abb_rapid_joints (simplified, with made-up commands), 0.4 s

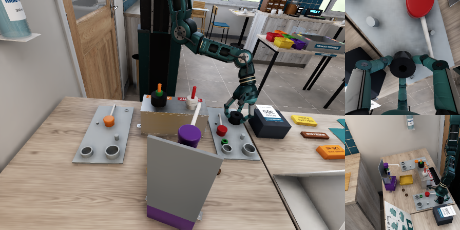R joints -57 10 76 -27 -55 -135, 336 325 42, 0 0 -100, -93 -37 0, 52, tips 0 -34 152, 30 17 152, -30 17 152. Torso joints 802. Base. Camera 898 -80 505, -77 15 -62, 12 99 10
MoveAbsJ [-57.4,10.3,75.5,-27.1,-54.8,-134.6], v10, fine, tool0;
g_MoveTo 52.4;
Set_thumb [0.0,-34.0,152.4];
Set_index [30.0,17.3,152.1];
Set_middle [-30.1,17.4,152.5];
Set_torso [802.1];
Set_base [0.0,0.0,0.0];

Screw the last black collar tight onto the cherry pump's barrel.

MoveAbsJ [-55.9,7.6,90.2,-23.8,-65.3,-141.1], v150, fine, tool0;
g_MoveTo 37.4;
Set_thumb [0.0,-21.5,148.4];
Set_index [15.9,9.8,147.7];
Set_middle [-15.0,8.9,147.6];
